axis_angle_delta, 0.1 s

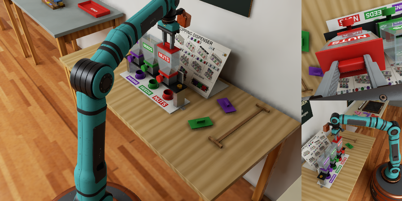R 690 287 345, 1 0 -100, -5 100 0, 43. Base. Camera -52 -683 1000, 41 65 -64, 82 -56 -4

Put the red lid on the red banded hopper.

position: 0.1 0.0 -0.4; gripper: 3.3
base: 0.0 0.0 0.0
